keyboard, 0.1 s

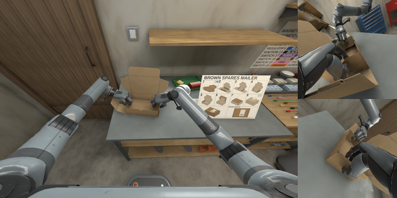R 67 567 444, -9 98 20, -98 -12 13, 27, tips 18 27 122, 26 72 125, 6 71 124, -13 41 62. L -148 584 468, 38 91 -14, -92 39 -1, 0, tips 16 -39 105, 25 -54 110, 6 -45 63, -14 -43 55. Base. Head 0 48. Camera 1422, 0 74 67, 100 0 0

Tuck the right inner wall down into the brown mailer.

R> x3 L> a1 f3 s1
